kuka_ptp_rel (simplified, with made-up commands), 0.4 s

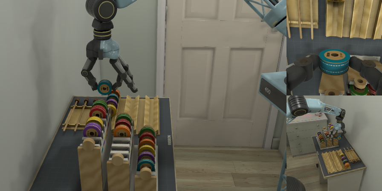R joints 56 49 60 95 -47 64 -149, 731 -216 204, 0 -1 -100, -97 25 -1, 46, tips 0 -36 176, 30 95 176, 0 34 178, -30 108 170. Torso joints 556. Base. Camera 854 929 727, -20 -87 -44, -97 23 0

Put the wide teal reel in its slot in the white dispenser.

PTP_REL {A1 -5.78, A2 -2.10, A3 2.12, A4 -2.20, A5 2.32, A6 3.78, A7 4.84}
GRIP(30.8)
